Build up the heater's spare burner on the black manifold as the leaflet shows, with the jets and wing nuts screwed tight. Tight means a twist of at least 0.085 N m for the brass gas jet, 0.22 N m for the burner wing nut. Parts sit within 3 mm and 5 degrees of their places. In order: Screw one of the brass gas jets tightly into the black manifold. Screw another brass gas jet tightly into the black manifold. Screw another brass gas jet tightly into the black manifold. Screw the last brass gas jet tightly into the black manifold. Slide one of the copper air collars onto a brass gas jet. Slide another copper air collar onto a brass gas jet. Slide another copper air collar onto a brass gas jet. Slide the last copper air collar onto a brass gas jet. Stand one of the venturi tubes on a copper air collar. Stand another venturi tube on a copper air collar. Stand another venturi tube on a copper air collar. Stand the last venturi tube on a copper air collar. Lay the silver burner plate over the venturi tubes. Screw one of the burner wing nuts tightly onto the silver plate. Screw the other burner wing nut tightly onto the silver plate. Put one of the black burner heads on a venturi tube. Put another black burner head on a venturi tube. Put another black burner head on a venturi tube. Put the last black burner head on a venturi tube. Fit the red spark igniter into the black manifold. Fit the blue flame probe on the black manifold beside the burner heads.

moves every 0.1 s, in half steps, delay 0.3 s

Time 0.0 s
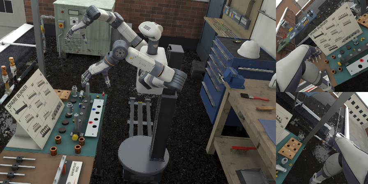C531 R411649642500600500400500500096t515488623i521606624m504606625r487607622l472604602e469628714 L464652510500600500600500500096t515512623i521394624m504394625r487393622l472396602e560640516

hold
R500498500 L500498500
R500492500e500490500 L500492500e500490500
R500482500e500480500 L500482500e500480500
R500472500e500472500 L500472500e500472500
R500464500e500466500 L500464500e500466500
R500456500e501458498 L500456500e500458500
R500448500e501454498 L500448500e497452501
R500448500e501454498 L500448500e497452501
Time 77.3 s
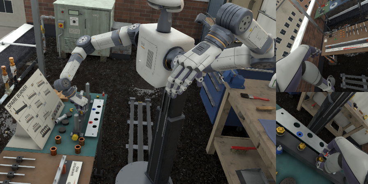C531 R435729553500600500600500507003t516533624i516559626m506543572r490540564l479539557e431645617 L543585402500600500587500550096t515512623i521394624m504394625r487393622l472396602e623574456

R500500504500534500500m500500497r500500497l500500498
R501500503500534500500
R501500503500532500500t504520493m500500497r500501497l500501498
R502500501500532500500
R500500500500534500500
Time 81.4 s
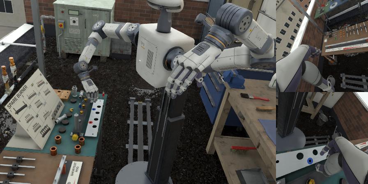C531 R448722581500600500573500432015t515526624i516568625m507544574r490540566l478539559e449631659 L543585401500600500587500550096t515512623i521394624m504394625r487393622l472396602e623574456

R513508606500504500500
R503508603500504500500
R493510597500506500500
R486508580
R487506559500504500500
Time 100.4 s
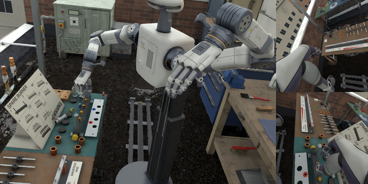C531 R447689539524596486447501415015t515526624i515568626m506544574r490540566l478539560e446645650 L543585402500600500587500550096t515512623i521394624m504394625r487393622l472396602e623574456

R545454473479532428500e506496510
R541446473480536422500e506496510
R534440473482538416500e506496510
R526434475481540408500e507496511
R512430479482542402500e507494511
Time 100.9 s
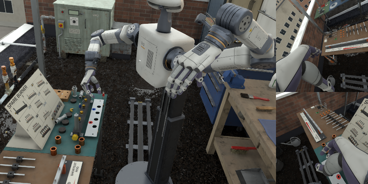C531 R461679531562566458432520430015t515526624i515568626m506544574r490540566l478539560e448644652 L543585402500600500587500550096t515512623i521394624m504394625r487393622l472396602e623574456

R498430483485542397500e507494511
R485432487487542391500e507494511
R471438490487542386500e507494511
R458448497487542382500
R444456500486542379500
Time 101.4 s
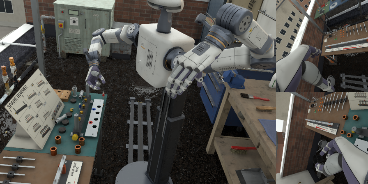C531 R466659524568498427445565448015t515526624i515568626m506544574r490540566l478539560e449642655 L543585402500600500587500550096t515512623i521394624m504394625r487393622l472396602e623574456

R435464502485540374500
R424474500481540369500
R419486497478538370500e491506488
R417500496477538371500e483502481
R420516498476538373500e482504478
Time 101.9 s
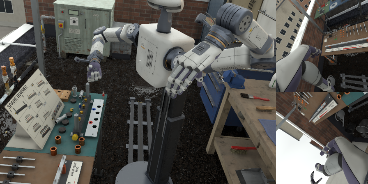C531 R451644522499446416514583446015t515526624i515568626m506544574r490540566l478539560e451640657 L543585402500600500587500550096t515512623i521394624m504394625r487393622l472396602e623574456

R428536505478538374500e485504478
R441552510480540378500e486504480
R456560512481540385500e484502479
R469566514482542391500e484500479
R482568515484544396500e484500479
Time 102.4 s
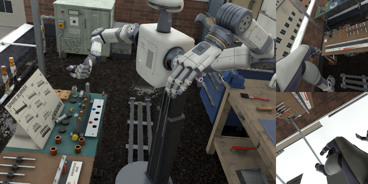C531 R427647523422482440557520420015t515526624i515568626m506544574r490540566l478539560e448642653 L543585401500600500587500550096t515512623i521394624m504394625r487393622l472396602e623574456

R495570518487544402500e486500480
R505568519490544409500e486498480
R514562520494542418500e486496480
R521554516498540427500e485496478
R524546511501536438500e483496477
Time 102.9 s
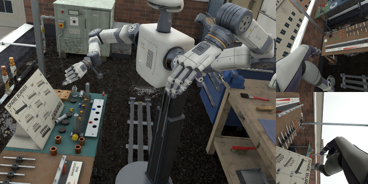C531 R420667528424557469512466407015t515526624i515568626m506544574r490540566l478539560e444642648 L543585402500600500587500550096t515512623i521394624m504394625r487393622l472396602e623574456

R526536508503532446500e483494474
R528530507506528453500e483494474
R527524506507524460500e485494478
R526520508507522467500e487494479
R523514508507520472500e489494482
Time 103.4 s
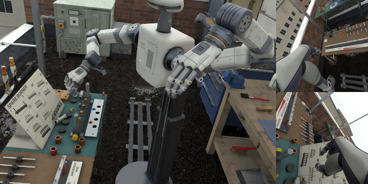C531 R427682533466593488459474413015t515526624i515568626m506544574r490540566l478539560e440641643 L543585402500600500587500550096t515512623i521394624m504394625r487393622l472396602e623574456

R519510506507516476500e490496485
R516510504505512482500e493496489
R511506504504508489500
R508504502502506492500
hold
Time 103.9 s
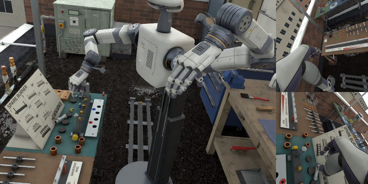C531 R434687535494600498438494422015t515526624i515568626m506544574r490540566l478539560e437639638 L543585402500600500587500550096t515512623i521394624m504394625r487393622l472396602e623574456

hold
R500504500
R500526500
R497552501
R496576500
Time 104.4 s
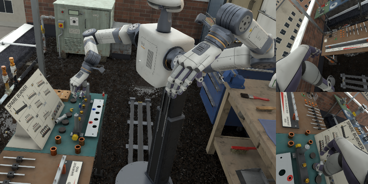C531 R436689536500600500434500425015t515526624i515568626m506544574r490540566l478539560e436639637 L543585402500600500587500550096t515512623i521394624m504394625r487393622l472396602e623574456

R496590500501500498500
R497594501e511534493
R497592501e511532493
R500582500e512532491
R500572500e512530491
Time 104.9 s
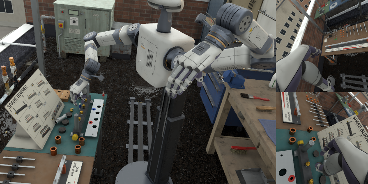C531 R436703536500600500434500425015t515526624i515568626m506544574r490540566l478539560e438645637 L543585402500600500587500550096t515512623i521394624m504394625r487393622l472396602e623574456

R500556500
R500540500
R499528502
R499520502
R500512500
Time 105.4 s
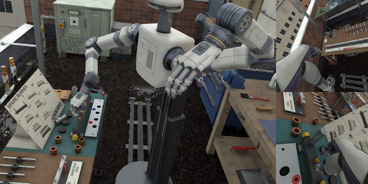C531 R435723536501600500434501425015t515526624i515568626m506544574r490540566l478539560e441653635 L543585402500600500587500550096t515512623i521394624m504394625r487393622l472396602e623574456

hold
hold
hold
hold
R500498500
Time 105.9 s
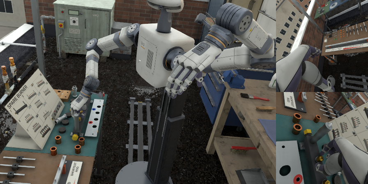C531 R435728536501600500434500425015t515526624i515568626m506544574r490540566l478539560e442655634 L543585402500600500587500550096t515512623i521394624m504394625r487393622l472396602e623574456

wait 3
Rt500505500i500494500
hold
Rt500505500i500494500
Rt500504500i501494500
Rt500504500i500498500
R500500500t500504500i500499499
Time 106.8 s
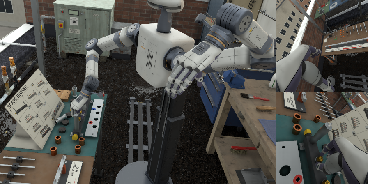C531 R435728536501600500434500425008t515530624i515563626m506544574r490540566l478539560e442655634 L543585402500600500587500550096t515512623i521394624m504394625r487393622l472396602e623574456

Rt500502499i501494498
Rt501507498i502488497m500500498r500500498l501500499
Rt501512496i503483495m500500497r500500497l501500497
Rt501514495i503483494m500500497r500500497
R502500501502522501500m500500497r500500497l501500497
R500500500502560501500m500500497r500500497
R500500500500588500500m500500497r500500497l500500498e521558452
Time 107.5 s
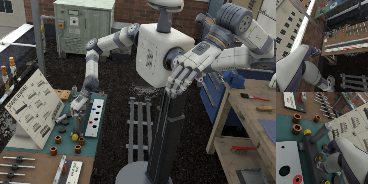C531 R435728536501600500434500425004t515533624i516560626m506544573r490540564l479539558e442655634 L543585402500600500587500550096t515512623i521394624m504394625r487393622l472396602e623574456

R500500500500598500500t502514496m500500497r500500497l500500498
R500500500502578501500
R502500501502540501500t503514496i501485495m500500497r500501497l500501498
hold
R501500503t505514496m500500497l500501498
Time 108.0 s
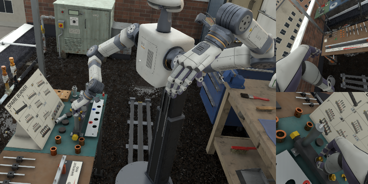C531 R435728536501600500405501469003t514533624i517559626m507544568r490540560l479539555e446666626 L543585402500600500587500550096t515512623i521394624m504394625r487393622l472396602e623574456

hold
Rt503514496m500501498r499501499l500501499
hold
R501500494500498500500t500507498i501492498
R504498481500490500500t499500500i500499500m500499501r501499501l500499500
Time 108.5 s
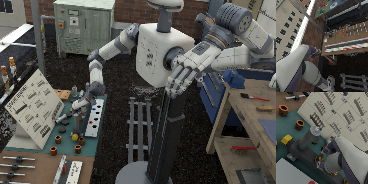C531 R435728536501600500401501486004t516533624i516559626m507544564r490541557l479540552e448669622 L543585402500600500587500550096t515512623i521394624m504394625r487393622l472396602e623574456

R513498477500484500500t501498500i500502500
R523498481498480499500t502496500i500503499
R517498510500480500500t501498500e493484524
R497500549499482502500t499499500i499503500m500500502r499500503l500500503e493466561
R474500554499482502500r499500504l501499503
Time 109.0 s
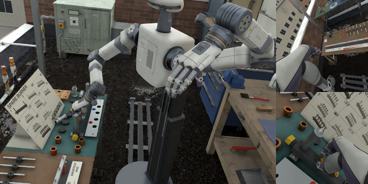C531 R436728534501600501402501480005t515533624i515560626m507544564r491541557l478540551e447669620 L543585402500600500587500550096t515512623i521394624m504394625r487393622l472396602e623574456

R456504532501482498500m500499506
R468500484498482499500i500496499m500500502r500500502l500500502
R500498444500482500500m500500502r500500502l500500503
R530500443502482501500m500500502r500500502l500500504
R546498476500482500500r500500502l501499502
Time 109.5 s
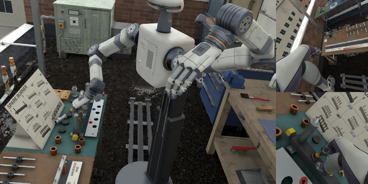C531 R434728540500600500407500463009t516530624i515565626m507544567r490540561l479539554e446663631 L543585402500600500587500550096t515512623i521394624m504394625r487393622l472396602e623574456

R528500523500486500500t505506499r500500502l501500502e501486531
R494500559t501502500m499500502r500500502e499468557
R465500554r500500502e498468547
R450504522i500495499m500500502e495480518
R471500474m500500502e491502479
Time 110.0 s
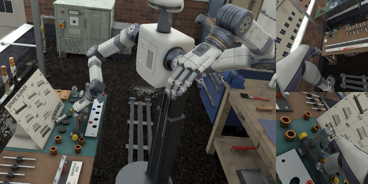C531 R439728534500600501414501449008t515530624i515563625m507543570r490540564l479539558e445663628 L543586401500600500587500550096t515512623i521394624m504394625r487393622l472396602e623574456

R509500440500500500500m500500502e492522449
R536500449
R550498481
R528498523t506506499m500501501
R492500558t501502500
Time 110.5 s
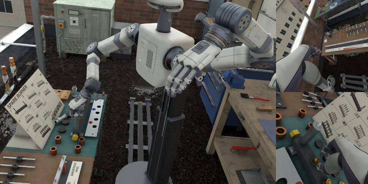C531 R432728535500600501414501449011t509528625i515564625m506543573r490540566l479539559e444661629 L543585402500600500587500550096t515512623i521394624m504394625r487393622l472396602e623574456

R464500551
R449504524t499500500
R472502477i500496499e488498477
R508500442i500499500e490518446
R537500447e497526452
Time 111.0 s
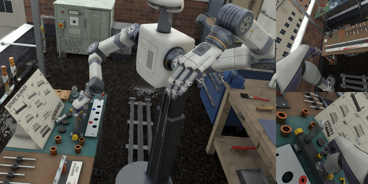C531 R435728539500600501414500448009t516531625i515566626m506544574r490540566l479539559e445660633 L543585401500600500587500550096t515512623i521394624m504394625r487393622l472396602e623574456

R551498479t506502500e507520483
R529498521t508506499e509500521
R490500557t502502500e507478552
R463502553e500472548
R449504524t499500500e493480517
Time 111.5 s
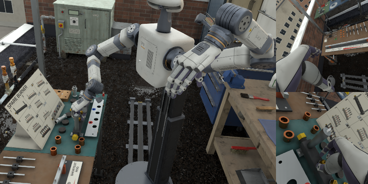C531 R438728532500600501414501448010t514529625i515563626m506544574r490540566l479539559e444663626 L543585401500600500587500550096t515512623i521394624m504394625r487393622l472396602e623574456

R472500477
R508500442
R537500447
R551498479
R529500521t508507500
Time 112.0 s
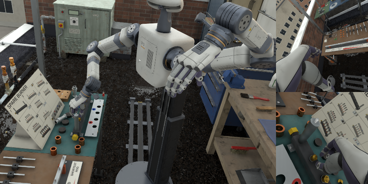C531 R431728538500600500414500449008t515531624i515563626m506544575r490540566l479539559e444659631 L543585402500600500587500550096t515512623i521394624m504394625r487393622l472396602e623574456

R490502557t502502500e503474550
R464500551
R449504524t499499500
R472500477
R508498442
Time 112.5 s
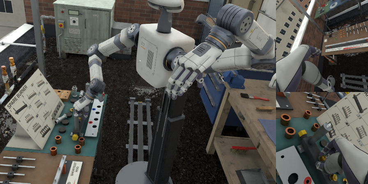C531 R438728536500600500415500448009t516531625i516567627m506544575r490540566l479539559e445662630 L544585401500600500587500550096t515512623i521394624m504394625r487393622l472396602e623574456

R536500449
R550500481t506503500e504516484
R528500523t506507499
R492500558t502502500
R464500551t500501500
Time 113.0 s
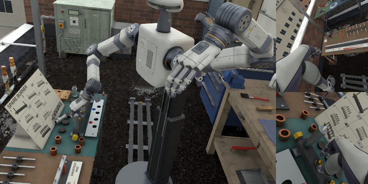C531 R435728533501600501414501448014t510525625i515563626m506544575r490540566l479539559e444663627 L543585402500600500587500550096t515512623i521394624m504394625r487393622l472396602e623574456

R449504524t499500500
R472500477
R508500442e490520448
R537500447e497524452
R550498478t506502500e505518482
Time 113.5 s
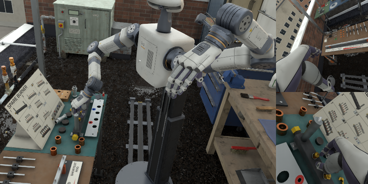C531 R433728540500600500414500449008t515531625i515564626m506544575r490540566l479539559e444659633 L543585402500600500587500550096t515512623i521394624m504394625r487393622l472396602e623574456

R528498523t507506499e509500521
R492502558t502502500e507478552
R464502551e501470547
R449504524t499500500e493480517
R472500477e490502478
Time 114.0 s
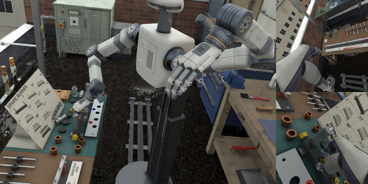C531 R439728534500600501414501449009t515530625i515563626m506544575r490540566l479539559e444663628 L543586401500600500587500550096t515512623i521394624m504394625r487393622l472396602e623574456

R508500442e493522448
R537500447
R551498479t506502500
R529498521t508507500
R492502558t502502500
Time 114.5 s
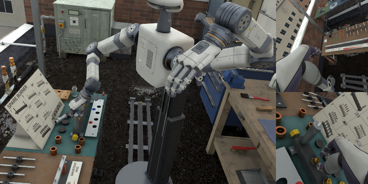C531 R432729536500600501414501449010t509528624i515563626m506544575r490540566l479539559e443661629 L543585402500600500587500550096t515512623i521394624m504394625r487393622l472396602e623574456

R464500551
R449504524
R472500477e486498476
R508500442e489518447
R536500449e499524453
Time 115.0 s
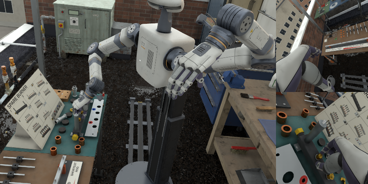C531 R435728539500600501414500448009t516531625i515567626m506544575r490540566l479539559e445660633 L543585401500600500587500550096t515512623i521394624m504394625r487393622l472396602e623574456

R549498480e507518483
R528500523t506506499
R493502556t501502500
R464500551
R449502524t499500500
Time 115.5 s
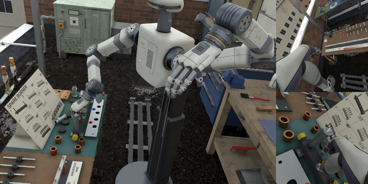C531 R437728532500600500414501449010t514529625i515563626m506544575r490540566l479539559e444663626 L543585401500600500587500550096t515512623i521394624m504394625r487393622l472396602e623574456

R472500477
R508500442e489520447
R530500448
R530500480t507502500
R518500505
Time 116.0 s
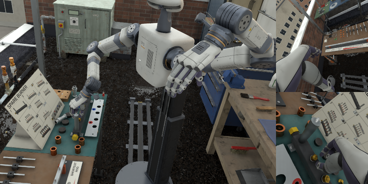C531 R432729538500600500414500449008t515531625i515563626m506544575r490540566l479539559e444660631 L543585402500600500587500550096t515512623i521394624m504394625r487393622l472396602e623574456

R499502522t507505499
R493502521t501501500
Rt499500500
hold
hold
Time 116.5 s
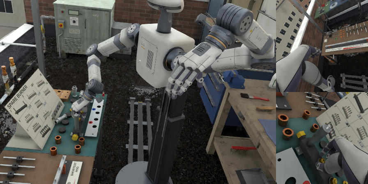C531 R436729534500600501414500449008t516530624i515563626m506544575r490540566l479539559e444662628 L543585401500600500587500550096t515512623i521394624m504394625r487393622l472396602e623574456

hold
hold
Rt500505500i501494500
hold
Rt500505500i500496500
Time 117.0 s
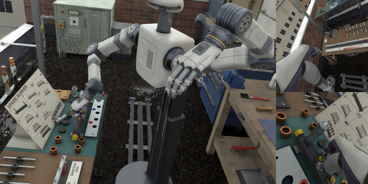C531 R435729536500600500414501449008t515531624i515563626m506544575r490540566l479539559e444661629 L543585401500600500587500550096t515512623i521394624m504394625r487393622l472396602e623574456

Rt500507498i500492497m500500499
Rt501514495i502485494m500500497r500500497l500500498
Rt502520492i504479491
R500500500500502500500i504481492m500500497r500500497l501500497
R500500500500514500500t501521492i503480492m500500497r500500497
